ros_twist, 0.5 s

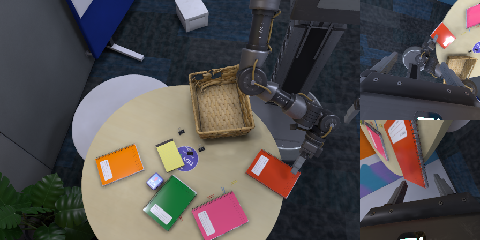R 538 -66 765, 67 -32 -67, -60 29 -75, 69. L 518 34 1134, 0 0 -100, 0 -100 0, 110. Camera 972 -365 1879, -45 -14 -88, -17 98 -6

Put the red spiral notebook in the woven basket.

right_twist: {linear: {x: 0.032, y: -0.018, z: -0.024}, angular: {x: 0.01, y: 0.00, z: -0.01}}
right_gripper: {position: 0.025}
left_twist: {linear: {x: 0.000, y: 0.000, z: 0.000}, angular: {x: 0.00, y: 0.00, z: 0.00}}
left_gripper: {position: 0.110}
